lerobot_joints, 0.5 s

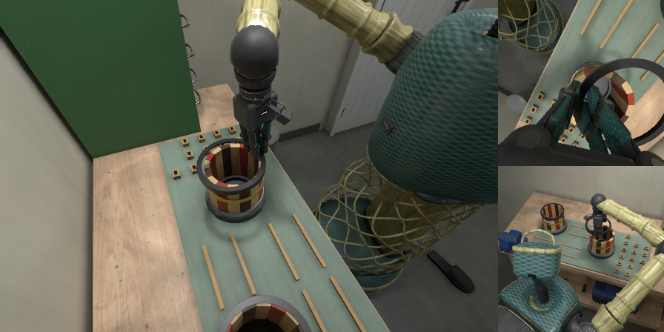R joints 116 16 80 99 117 86 -43, 634 134 232, -4 -3 -100, 84 55 -5, 16. Torso joints 590. Base. Camera 691 562 653, -6 -65 -76, -100 8 1
{"j1.pos": 116.1, "j2.pos": 15.5, "j3.pos": 80.4, "j4.pos": 99.4, "j5.pos": 116.6, "j6.pos": 86.1, "j7.pos": -42.9, "grip.pos": 14, "t1.pos": 590.2, "forward.pos": 0.0, "left.pos": 0.0, "turn_left.pos": 0.0}

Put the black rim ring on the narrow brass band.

{"j1.pos": 115.5, "j2.pos": 19.6, "j3.pos": 78.9, "j4.pos": 103.4, "j5.pos": 115.5, "j6.pos": 85.3, "j7.pos": -43.3, "grip.pos": 0, "t1.pos": 590.2, "forward.pos": 0.0, "left.pos": 0.0, "turn_left.pos": 0.0}
